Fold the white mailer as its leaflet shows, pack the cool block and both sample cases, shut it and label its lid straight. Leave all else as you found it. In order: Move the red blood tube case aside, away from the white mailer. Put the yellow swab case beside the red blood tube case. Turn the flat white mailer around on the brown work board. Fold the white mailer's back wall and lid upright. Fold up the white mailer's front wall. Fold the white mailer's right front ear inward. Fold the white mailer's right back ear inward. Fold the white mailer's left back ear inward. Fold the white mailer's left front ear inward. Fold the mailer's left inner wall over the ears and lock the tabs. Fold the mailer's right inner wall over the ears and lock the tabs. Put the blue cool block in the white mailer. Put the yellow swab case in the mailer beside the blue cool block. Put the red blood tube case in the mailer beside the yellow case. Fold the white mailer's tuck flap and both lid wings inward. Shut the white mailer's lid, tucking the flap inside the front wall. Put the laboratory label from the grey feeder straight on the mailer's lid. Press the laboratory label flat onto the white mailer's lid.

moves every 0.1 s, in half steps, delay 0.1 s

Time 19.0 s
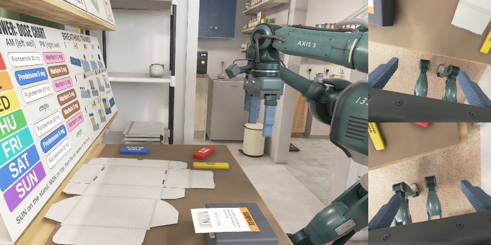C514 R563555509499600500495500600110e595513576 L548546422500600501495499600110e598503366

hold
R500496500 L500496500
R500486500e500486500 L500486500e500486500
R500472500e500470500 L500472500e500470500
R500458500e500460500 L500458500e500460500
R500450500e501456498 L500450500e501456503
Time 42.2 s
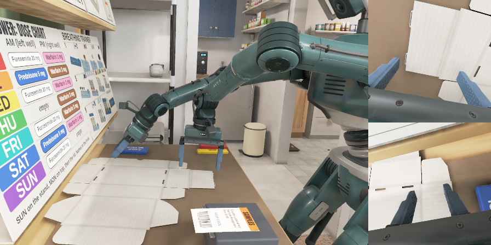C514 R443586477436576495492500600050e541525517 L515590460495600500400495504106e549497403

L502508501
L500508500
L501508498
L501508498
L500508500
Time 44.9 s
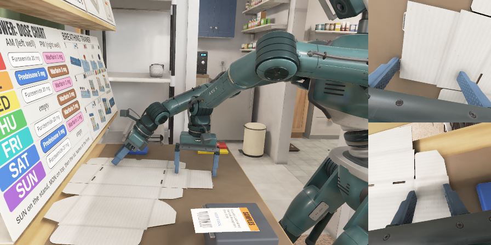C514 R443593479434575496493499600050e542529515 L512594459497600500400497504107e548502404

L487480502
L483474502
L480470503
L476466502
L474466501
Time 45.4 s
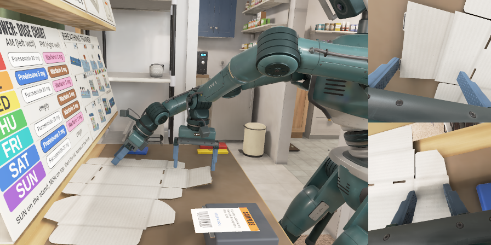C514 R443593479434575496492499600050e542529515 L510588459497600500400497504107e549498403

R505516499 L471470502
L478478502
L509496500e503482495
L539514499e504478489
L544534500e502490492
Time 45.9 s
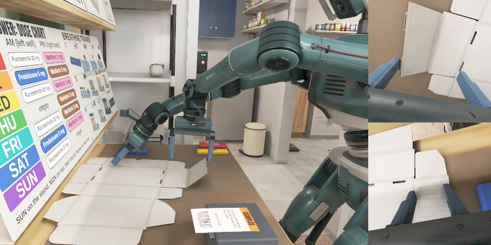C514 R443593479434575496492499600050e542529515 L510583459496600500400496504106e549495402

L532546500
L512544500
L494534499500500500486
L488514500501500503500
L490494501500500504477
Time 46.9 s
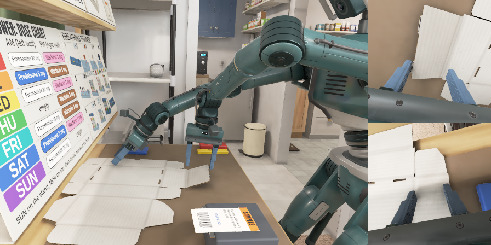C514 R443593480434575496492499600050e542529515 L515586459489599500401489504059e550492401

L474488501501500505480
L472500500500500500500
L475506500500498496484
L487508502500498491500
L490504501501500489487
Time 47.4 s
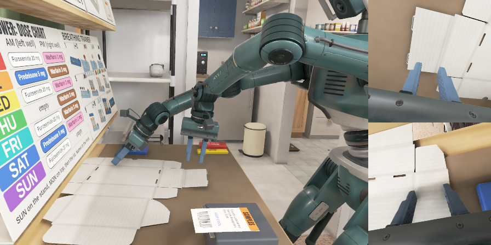C514 R443593480435575496493499600050e542529515 L510584459491600500400491504023e549495402

L493504501500500488500
L496502500499500490486
L500502500499500493500e501500507
L500504500500500496500e501498507
Le499504502
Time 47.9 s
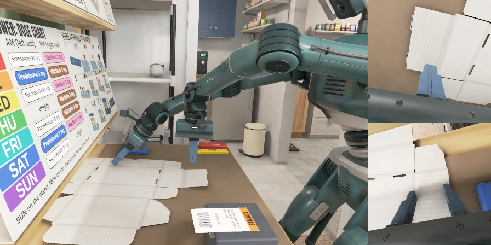C514 R443593480435576496493499600050e542529515 L510585459499600500400499504000e549497404

hold
hold
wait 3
L497502501
L496502500
hold
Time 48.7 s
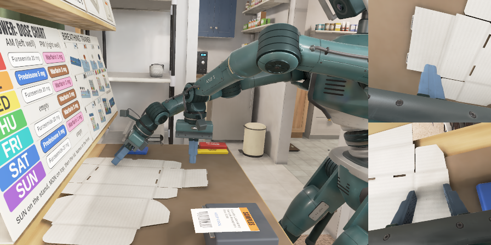C514 R443593480435576496493499600050e542529515 L509585459500600500400500504000e549498403

hold
hold
L499502502500500500540
L497502501500500500540
L498502499498500499540
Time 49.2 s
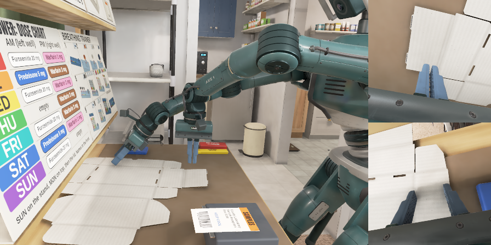C514 R443593480435576496493499600050e542529515 L509585459499600500400499504013e549498404

L498502499499500497537
hold
L500500500500500500500
hold
L498502499
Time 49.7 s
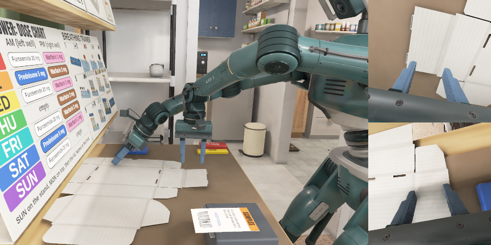C514 R443593480435576496493499600050e542529515 L509585459500600500400500504050e549498404

L499498502502500501540
L504490505501500503540
L508500507500502504540
L510526503501502507538
L507546499
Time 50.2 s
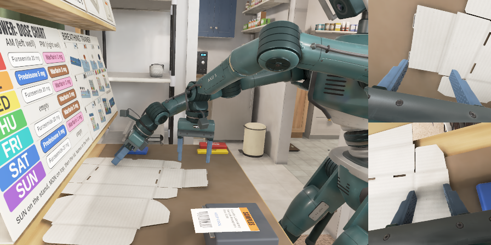C514 R443593480435576496493499600050e542529515 L511586460496600500400496505086e549497403

L503552499e498522508
L497540501
L497520501
hold
L498500499
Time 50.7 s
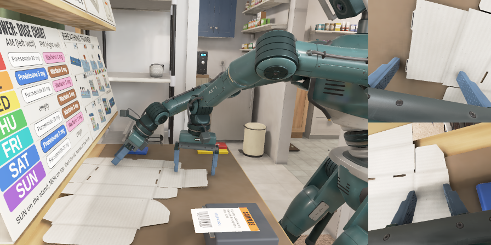C514 R443593480435576496493499600050e542529515 L512594460496600500400496505106e548501405

hold
hold
R504522498 L496502484
R504528498 L492502466
R504532498 L489504455500498500500
R504536498 L488506456
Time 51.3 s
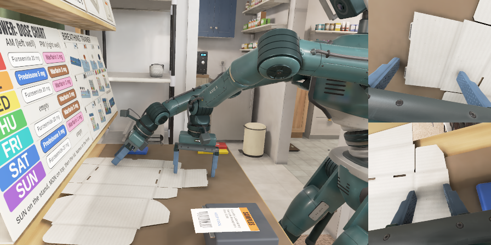C514 R443593480434575496493499600050e542530514 L511594454495600500400495504106e549501400

R504538498 L485506473
L482506492
L480506503
L480506503
L484504500
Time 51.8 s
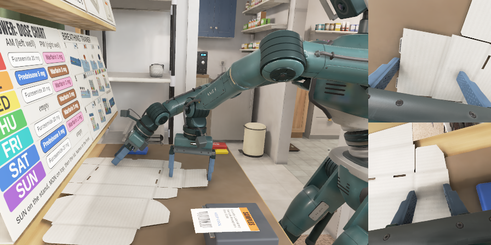C514 R443593480434575496493499600050e542530514 L507594451495600500400495504106e548502398

L484502500
L481500501
L483496502
L483488502
L483484502
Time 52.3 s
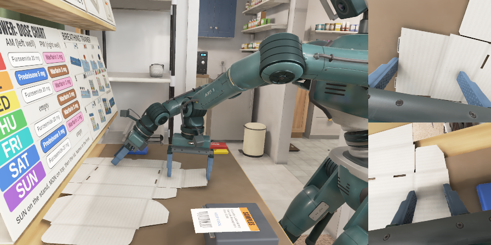C514 R443593479434575496493499600050e542530514 L506593451497600500400497504107e548503398

L481478501e501482503
L478474502e503476502
L474470501
L471470502
L471476502
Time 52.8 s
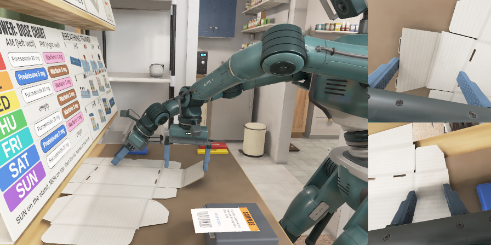C514 R443593479434575496493499600050e542530514 L503585451496600500400496504106e549498399

R505538499 L480482503
L509498500
L537516500
L540538514
L530550528
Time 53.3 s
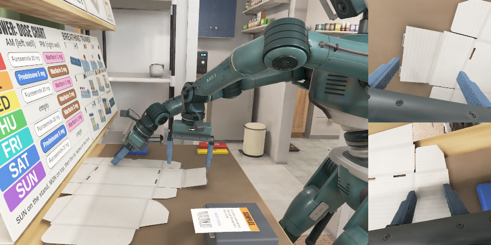C514 R443593479434575496493499600050e542530514 L508586452495600500400495504106e549496397

L511548534
L492536530500500500486
L485514519499500502500e499508527
L487496511500500504477
L488482505501500507500
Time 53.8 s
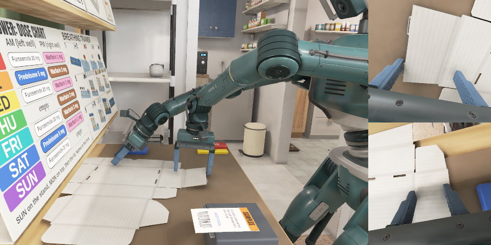C514 R443593479434575496493499600050e542530514 L510592458494600499400494504084e549500404

L482472504503500511478
L477470503502500513500
L473472503502498513477
L475482500502498508500
L475492500501500503480
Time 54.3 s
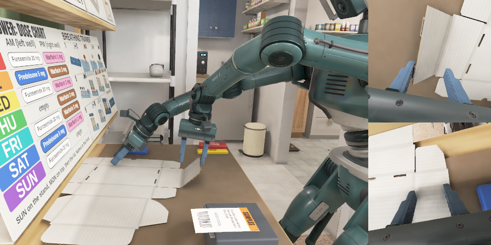C514 R442593480433574496493499600050e542530514 L508584459487599501401487504047e550494402

L478500499499500497500
L482506499499500493485
L486508501500500491500
L488508500500500491487
L493508501499500493500
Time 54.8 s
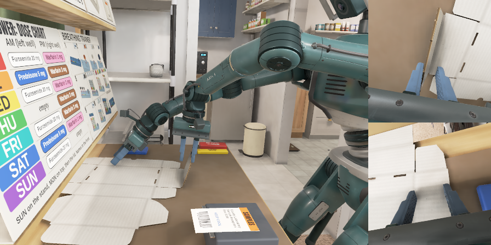C514 R442593480433574496493499600050e542530514 L505583459492600501400492504015e549497403

L496510500500500496485
hold
hold
hold
hold
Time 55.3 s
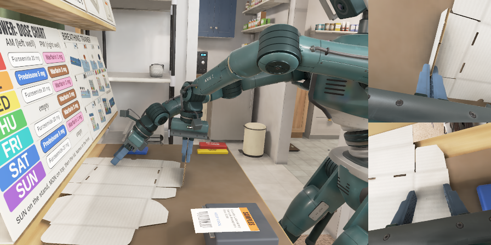C514 R442593480433574496493499600050e542530514 L504584459493600501400493504002e549498404

hold
R525510500
R540480502
R548452504e495456578
R558424508500500496500e499442578 L508500486500504500500
R578418512500500491500e507440585 L517502470500510500500
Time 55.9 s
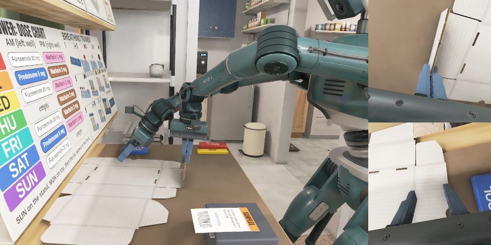C514 R450586480435576495492500600050e541521530 L504585459494600501400494504002e549498402

R593428530500500488500e518446593 L530504448500516500500e505476450
R603448549502500485500e528456596 L541506431499520497500e511474433
R607466563504500481500e538466595 L547504421499524497500e516474424
R608476569502500480500e546474593 L546504418499526497500e521486415
R609480571502500480500e553478590 L546506416499528497500e526502406
